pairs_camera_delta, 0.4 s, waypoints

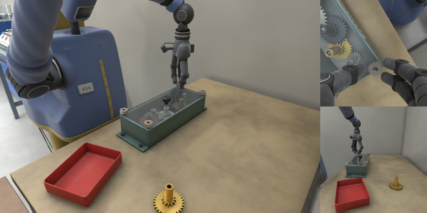R 84 -108 936, -1 88 48, -19 -47 86, 30, tips 0 -27 176, 15 25 178, -15 25 178. Base. Camera 1283, 0 -88 -48

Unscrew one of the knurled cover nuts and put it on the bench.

position x=-2 y=+0 z=+0 rotation rx=-0.6 ry=+39.5 rz=+21.7 grip=-1 thumb thumb_x=+0 thumb_y=+0 thumb_z=+0 index index_x=+0 index_y=+0 index_z=+0 middle middle_x=+0 middle_y=+0 middle_z=+0 | base forward=+0 left=+0 turn_left=+0.0
